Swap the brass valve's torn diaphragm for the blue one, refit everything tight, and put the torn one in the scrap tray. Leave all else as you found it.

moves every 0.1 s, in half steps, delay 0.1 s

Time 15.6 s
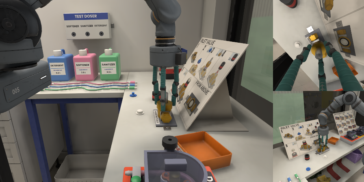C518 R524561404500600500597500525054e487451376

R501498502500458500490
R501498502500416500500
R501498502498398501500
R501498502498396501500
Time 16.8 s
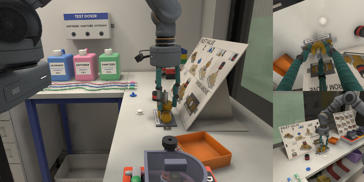C518 R524561404500600501448499585054e487451375

R501498502497398500500
R501498502497398500500
R500498503497398500500
R500498503497398500500
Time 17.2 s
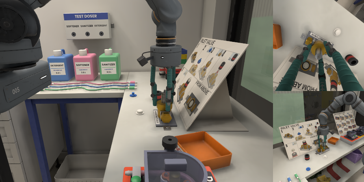C518 R524561404500600501403499524054e488451375

R500498503496398498500
R500498503496398498500
R500498503496398498500
R498498501499398498500
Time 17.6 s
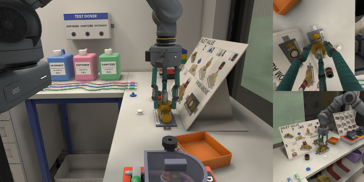C518 R524561404499600501414500450054e488451375

R498498501499396498500
R498498501499398498500
R498498501499398498500e496504498
R500498500499404498500
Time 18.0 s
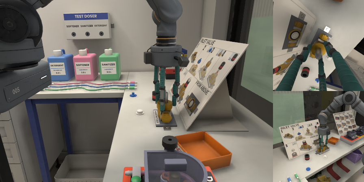C518 R524561404499600501474500404054e488451375

R500498500499440498500
hold
hold
hold
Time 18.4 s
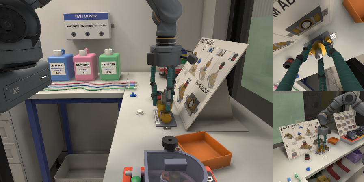C518 R524561404499600500519500402054e488451375

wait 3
R500496500
hold
hold
R500496500499500498510
hold
hold
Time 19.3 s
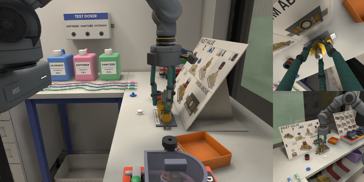C518 R525561404500600500519500402056e488451375

R500500500500508500500
R500502500500546500500
R500502500502586499500
R500500500502602499500
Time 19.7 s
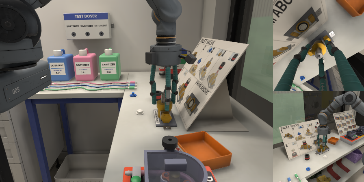C518 R524561404500600500495500400064e487451375

R499498498502604499500
R499500498500606500500
R500500500500606500500
R500500500502606499500
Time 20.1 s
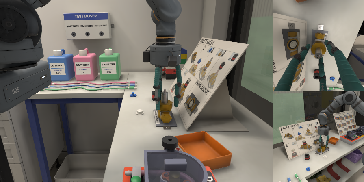C518 R524561404500600500433500426064e487451375

R500500500502606499500e498502497
R500500500503606500500
R500500500503606500500
R500500500500606500500
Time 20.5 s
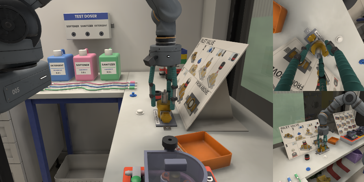C518 R525561404500600500400500508064e487451375

R498500501500606500500
R500500500502606499500
R500500500502606499500
R500500500502606499500e498502497
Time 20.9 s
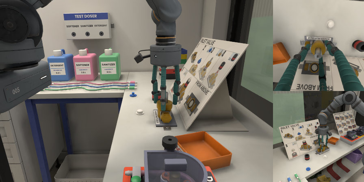C518 R524561404500600500437500577064e488450376

R500500500502604499500
R499500498502606499500
R500500500500606500500
R501500502500606500500
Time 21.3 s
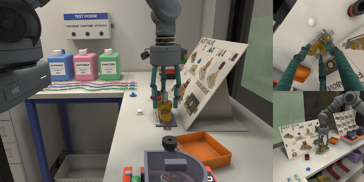C518 R524561404500600500512500599064e487451375

R500500500502606499500
R500500500502606499500
R500500500502606499500
R500500500502604499500e496502495
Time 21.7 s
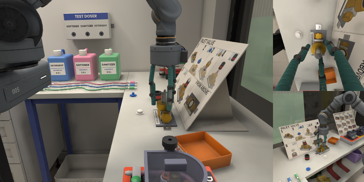C518 R525561404500600500580500560064e488450376

R500500500502604499500
R499500498502606499500
R500500500500598500460
R501500502500562500460
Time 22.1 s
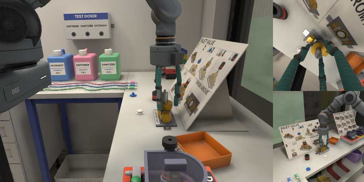C518 R524561404500600500600500495064e487451375

R500500500500522500460
R500500500500504500460
R501500502500492500460
R501500502500454500460
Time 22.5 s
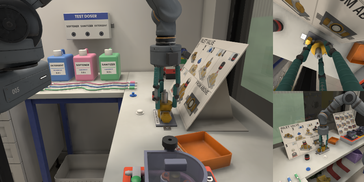C518 R524561404500600500594500467054e488451376

R501500502500414500490
R501500502500398500490
R501500502498394501490
R501500502498394501500
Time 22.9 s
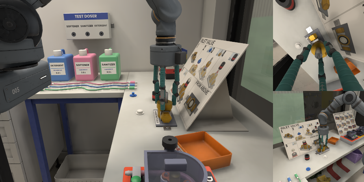C518 R524561404500600500598500519054e488450375

R501500502497394500500
R501500502499394498500
R501500502497394500500e496506498
R500500500497394500500
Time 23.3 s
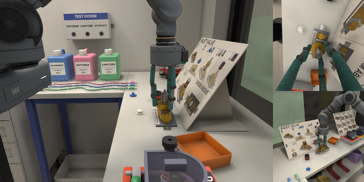C518 R524561404499600501545500589054e488450375

R500500500499394498500
R500500500499394498500
R500500500499394498500
R500500500499394498500
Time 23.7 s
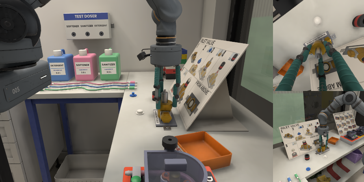C518 R524561404500600500477500597054e487451375

R500500500497394500500
R500500500497394500500
R500500500498394501500
R500500500498396501500
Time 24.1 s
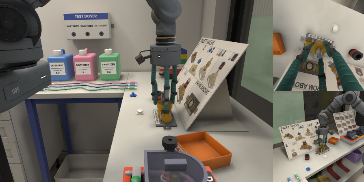C518 R524561404500600500409500542054e487450375

R500500500497394500500
R502500499497394500500
R502500499497394500500e499506498
R502500499497394500500
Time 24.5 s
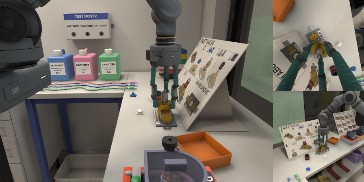C518 R524561404500600501404500474054e487450375

R502500499497394500500
R503500500497394500500
R503500500497394500500
R503500500499394498500
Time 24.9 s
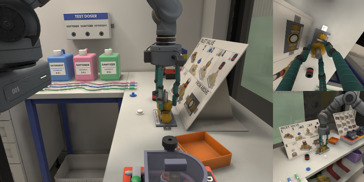C518 R524560404499600501452500412054e488451375

R503500500499402498500
R503500500499438498500
R503500500499478498500
hold
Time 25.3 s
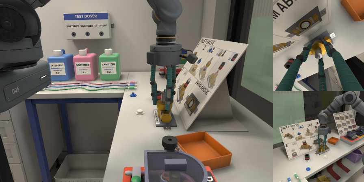C518 R524560404499600500516501401054e488451375

hold
R503500500499502498510
hold
hold
R498500501500508500500
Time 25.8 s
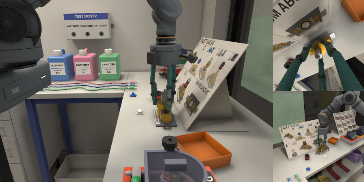C518 R525560404500600500517500401059e488451375

R498500501502544499500
R498500501502584499500
R499500498500604500500
R499500498500606500500e499504498
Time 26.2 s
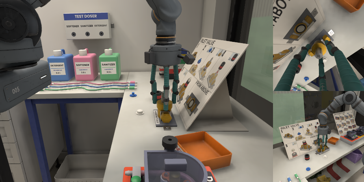C518 R525560404500600500494500400064e487450375

R500500500502606499500
R500500500502606499500
R500500500502606499500
R500500500502606499500
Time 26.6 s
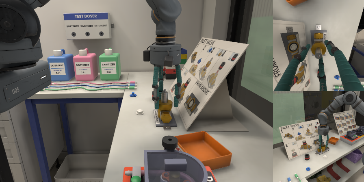C518 R524560404500600500418500443064e487451375

R500500500503606500500
R500500500503606500500
R500500500500604500500
R500500500500604500500
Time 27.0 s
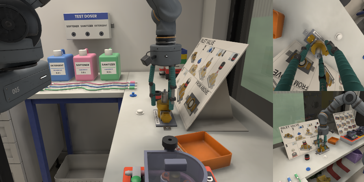C518 R525560404500600500402500520064e487450375

R500500500502606499500e496502495
R500500500502606499500
R499500498502606499500
R500500500502606499500
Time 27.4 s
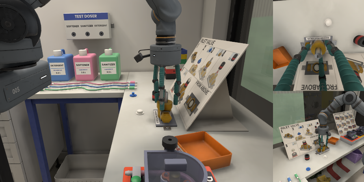C518 R524560404500600500446500584064e487451375

R500500500502606499500
R500500500502606499500
R500500500503604500500
R500500500503604500500
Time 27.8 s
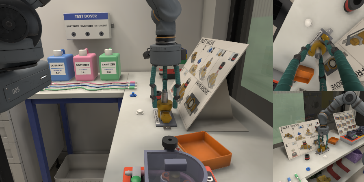C518 R525560404500600500523500597064e487450375

R500500500500606500500
R500500500500606500500e500504500
R498500501502606499500
R500500500502606499500
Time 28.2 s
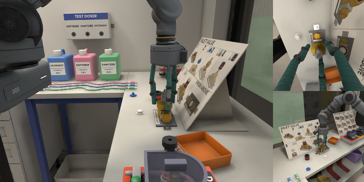C518 R525560404500600500586500551064e488450375

R500500500500606500500
R500500500500598500460
R500500500500560500460
R500500500500522500460
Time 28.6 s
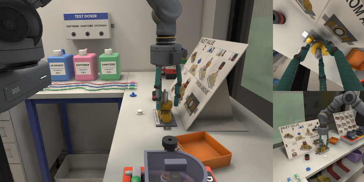C518 R525560404500600500597500475062e488450376

R500500500500504500460
R500500500500492500490
R500500500500454500490
R500500500499416498490
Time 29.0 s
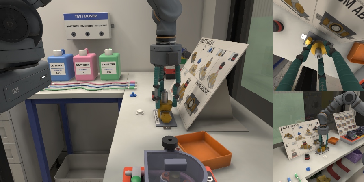C518 R524560404499600500595501468054e488450376

R500500500499398498500
R500500500500394500500
R500500500497394500500e496506498
R500500500497394500500
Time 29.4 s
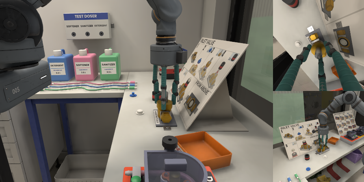C518 R524560404500600500593500537054e488450375

R500500500498394501500
R500500500498394501500
R502500499498394501500
R502500499497394500500
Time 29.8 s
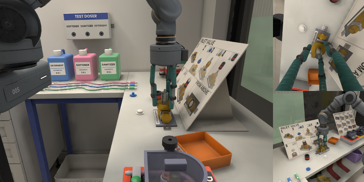C518 R524560404500600500538500593054e487451375

R502500499497394500500
R502500499498394501500
R502500499498394501500
R502500499497394500500
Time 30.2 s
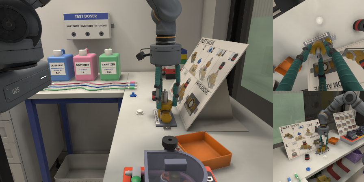C518 R524560404500600500469500595054e487450375

R502500499497394500500
R502500499497394500500
R502500499497394500500
R502500499497394500500e499508498
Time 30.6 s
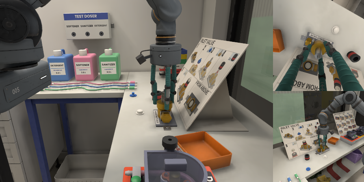C518 R524560404500600501406500534054e487450375

R502500499497394500500
R502500499497394500500
R501500502497394500500
R501500502496392498500
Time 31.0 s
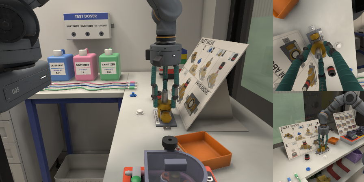C518 R524560404499600501410500456054e487451374

R500500500496392498500
R500500500496394498500
R500500500497394500500
R500500500497400500500
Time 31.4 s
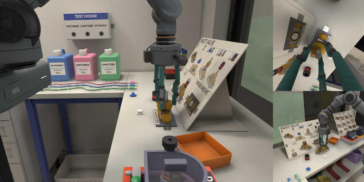C518 R524560404499600501470501405054e487450375

R500500500496438498500
hold
hold
R500500500499500498510
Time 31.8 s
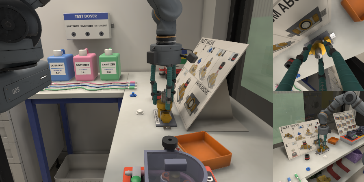C518 R524560404499600501517501401054e487450375

hold
hold
R500500500499508498500
R500500500500544500500
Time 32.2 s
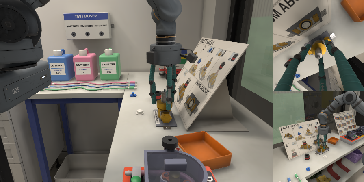C518 R524560404500600500517500401064e487450375

R500500500500584500500
R500500500500602500500
R500502500502602499500e500508497
R500500500502602499500
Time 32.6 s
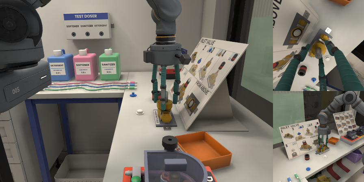C518 R524560404500600500465500406064e487450376

R500500497502604499500
R500500500502604499500
R501500502502604499500
R501500502503604500500
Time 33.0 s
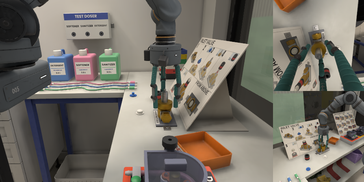C518 R524560403500600500409500458064e487451375

R500500500503602500500
R500500500500602500500
R500500500500604500500
R500500500502602499500
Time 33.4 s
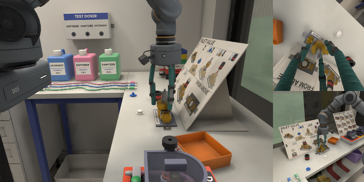C518 R525560404500600500403500525064e487450375

R500500500502602499500
R500500500502604499500
R500500500502602499500
R500500500502602499500e498504497
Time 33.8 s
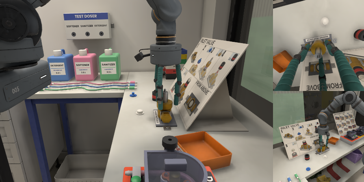C518 R525560404500600500449500586064e487450375

R500500500500604500500
R499500498501604502500
R500500500502602499500
R500500500502602499500
